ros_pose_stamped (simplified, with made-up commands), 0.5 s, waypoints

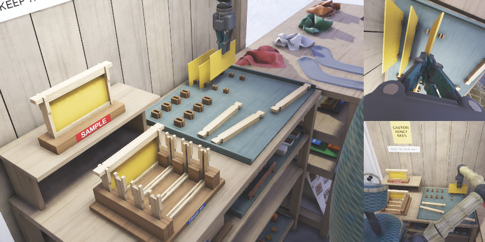R 822 -519 1035, 0 -1 -100, -100 -2 0, 2. Base. Camera 83 707 1614, 53 -65 -55, -80 -60 -5
pose: {position: {x: 0.8222, y: -0.5188, z: 1.0345}, orientation: {x: 0.713, y: -0.701, z: 0.002, w: 0.003}}
gripper: {position: 0.0023}
base: {forward: 0.0000, left: 0.0000, turn_left: 0.000}

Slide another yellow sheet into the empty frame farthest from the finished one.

pose: {position: {x: 0.7798, y: -0.4205, z: 1.0818}, orientation: {x: 0.713, y: -0.702, z: 0.001, w: 0.005}}
gripper: {position: 0.0000}
base: {forward: -0.0001, left: 0.0000, turn_left: 0.000}
